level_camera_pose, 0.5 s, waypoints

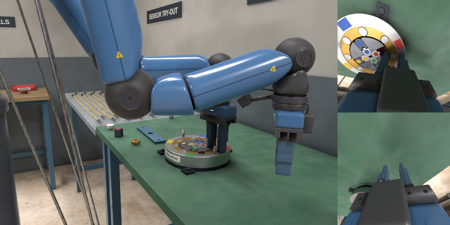R 241 241 548, 0 100 0, -31 0 -95, 31. L 138 273 760, 0 100 0, 60 0 -80, 29. Base. Camera 1188, 0 23 97, 100 0 0
R560560387500600500469500405031 L535568440500600500560500420029 B500500500

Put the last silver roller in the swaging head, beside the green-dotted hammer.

L533565447500600500560500420029
